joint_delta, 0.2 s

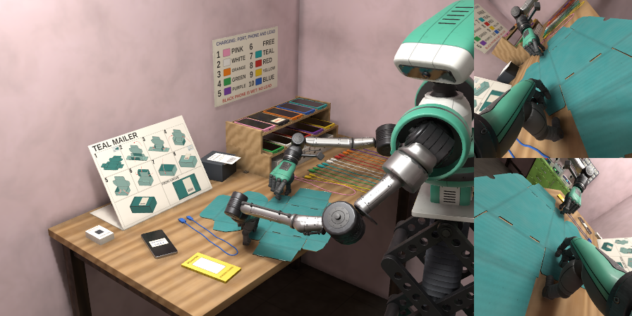R joints 43 24 -35 66 80 -71 -76, 550 -102 0, 9 15 -99, 8 99 15, 28, tips 16 17 107, 16 76 108, 6 43 74, -10 40 66, -22 39 60. L joints 42 33 -33 65 87 -74 -82, 543 196 0, 8 -13 -99, -10 99 -14, 27, tips 16 -18 106, 16 -76 108, 6 -43 74, -10 -40 66, -21 -39 60. Torso joints 279. Base. Camera -96 1638 921, 40 -84 -38, -91 -42 -2

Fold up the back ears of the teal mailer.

R507490499478502502488501t500500500i500500500m500500501r500500500l500500500 L492498499511498505509501t502501500i500500500m500500500r500500500l500500500 B500500500
